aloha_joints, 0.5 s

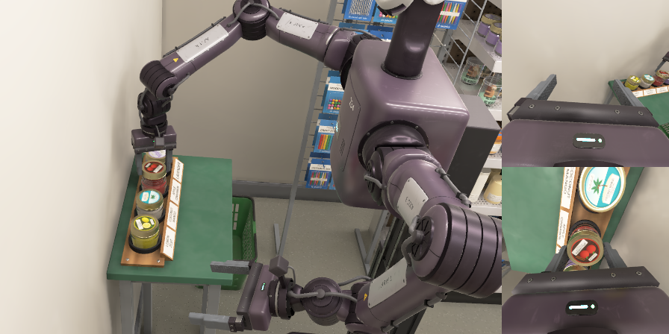R joints 97 28 -124 74 -62 14 24, 570 -214 96, 0 0 -100, 92 39 0, 68. L joints -7 115 -73 142 66 -6 -115, 382 324 252, 94 -22 -27, -22 -98 2, 110. Torso joints 859. Base. Camera 373 943 1003, -5 -80 -60, -99 -3 11
[-0.130, 2.012, -1.268, 2.476, 1.152, -0.097, -1.999, 1.00, 1.700, 0.490, -2.169, 1.287, -1.076, 0.251, 0.421, 0.62, 0.859, 0.000, 0.000, 0.000]

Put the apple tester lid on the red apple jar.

[-0.129, 2.012, -1.266, 2.475, 1.149, -0.099, -1.998, 1.00, 1.653, 0.467, -2.173, 1.242, -1.053, 0.244, 0.420, 0.53, 0.859, 0.000, 0.000, 0.000]
